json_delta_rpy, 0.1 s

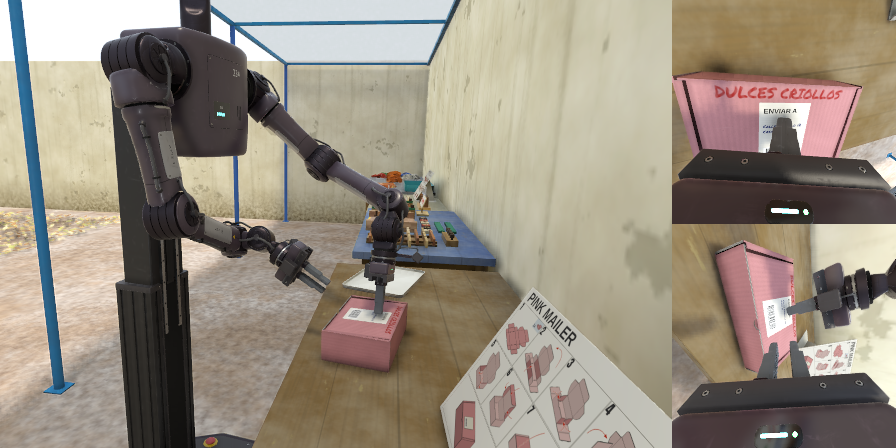R 363 63 152, 86 -4 -50, 50 -1 87, 16. L 510 85 96, -1 -26 -97, -3 -97 26, 0. Base. Camera 684 -935 520, -27 94 -19, 96 28 2

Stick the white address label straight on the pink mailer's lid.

{"right": {"position": {"x": -2.9, "y": -1.6, "z": 3.0}}, "left": {"position": {"x": -1.1, "y": 0.0, "z": 1.8}}}
